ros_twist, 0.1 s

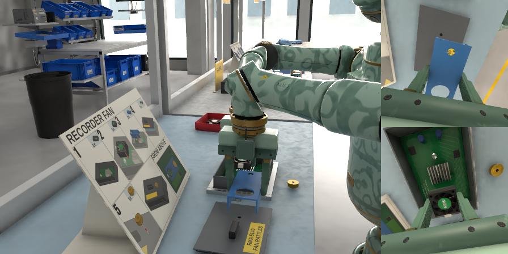R 453 46 955, -1 -1 -100, -99 17 1, 49. L 442 300 1004, 1 -1 -100, -99 16 -1, 57. Camera 449 990 1350, 14 -94 -30, -99 -14 -3

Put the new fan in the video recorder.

right_twist: {linear: {x: -0.002, y: 0.001, z: -0.068}, angular: {x: 0.03, y: -0.01, z: 0.04}}
right_gripper: {position: 0.041}
left_twist: {linear: {x: 0.000, y: 0.000, z: 0.000}, angular: {x: 0.00, y: 0.00, z: 0.00}}
left_gripper: {position: 0.051}
